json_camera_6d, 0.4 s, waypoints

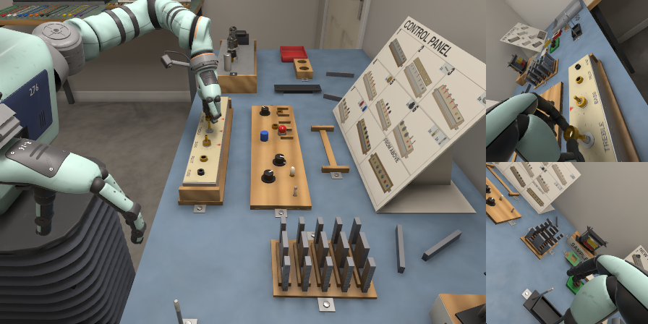R -160 69 353, 1 81 59, 100 0 -2, 81, tips 13 -10 103, 18 89 104, 3 90 105. L -75 -98 799, 2 81 59, -44 -52 73, 6, tips 14 -25 90, 15 -51 91, 5 -37 53. Base. Camera 457, -1 -81 -59
{"right": {"position": [-0.160, 0.069, 0.353], "rotation": [0.015, -0.590, 0.807, 1.000, 0.003, -0.016], "gripper": 0.081, "thumb": [0.013, -0.010, 0.103], "index": [0.018, 0.089, 0.104], "middle": [0.003, 0.090, 0.105]}, "left": {"position": [-0.075, -0.098, 0.799], "rotation": [-0.898, 0.272, -0.346, -0.440, -0.522, 0.731], "gripper": 0.006, "thumb": [0.014, -0.025, 0.090], "index": [0.015, -0.051, 0.091], "middle": [0.005, -0.037, 0.053]}, "base": [0.000, 0.000, 0.000]}

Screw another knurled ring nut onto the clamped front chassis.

{"right": {"position": [-0.159, 0.069, 0.353], "rotation": [0.015, -0.590, 0.808, 1.000, 0.003, -0.016], "gripper": 0.081, "thumb": [0.013, -0.010, 0.103], "index": [0.018, 0.089, 0.104], "middle": [0.003, 0.090, 0.105]}, "left": {"position": [-0.079, -0.096, 0.799], "rotation": [-0.903, 0.260, -0.343, -0.430, -0.529, 0.732], "gripper": 0.000, "thumb": [0.015, -0.028, 0.089], "index": [0.015, -0.048, 0.090], "middle": [0.005, -0.037, 0.053]}, "base": [0.000, 0.000, 0.000]}
